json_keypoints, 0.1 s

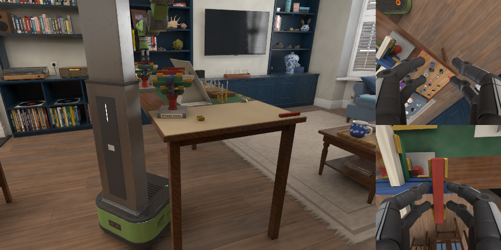R 469 258 1059, 0 0 -100, -67 -74 0, 27, tips 18 -22 146, 18 21 146, -18 22 146, -18 -21 146. L 483 573 1199, 0 0 -100, 4 100 0, 43, tips 18 30 147, 18 -30 147, -18 -29 147, -18 29 147. Base. Camera -934 -906 1158, 82 46 -33, 49 -87 -1
{"right": {"points": [468.7, 258.8, 1178.9, 484.7, 275.7, 1058.9, 453.4, 241.0, 1058.9], "thumb": [18.4, -21.6, 146.2], "index": [18.4, 21.2, 146.3], "middle": [-18.4, 21.6, 146.3], "ring": [-18.4, -21.3, 146.4]}, "left": {"points": [483.0, 572.7, 1319.3, 484.7, 604.4, 1199.3, 482.1, 541.0, 1199.3], "thumb": [18.4, 29.5, 146.5], "index": [18.4, -30.0, 146.9], "middle": [-18.4, -29.4, 146.6], "ring": [-18.4, 29.1, 146.7]}, "base": [0.0, 0.0, 0.000]}

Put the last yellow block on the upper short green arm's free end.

{"right": {"points": [468.8, 258.8, 1178.8, 486.0, 277.1, 1058.8, 452.2, 239.6, 1058.9], "thumb": [18.4, -23.4, 146.4], "index": [18.4, 23.7, 146.5], "middle": [-18.4, 22.7, 146.3], "ring": [-18.4, -23.6, 146.2]}, "left": {"points": [483.0, 572.6, 1319.2, 484.7, 604.7, 1199.3, 482.1, 540.9, 1199.2], "thumb": [18.4, 30.0, 147.0], "middle": [-18.4, -29.6, 146.6], "ring": [-18.4, 28.8, 146.6]}, "base": [0.1, 0.0, 0.000]}
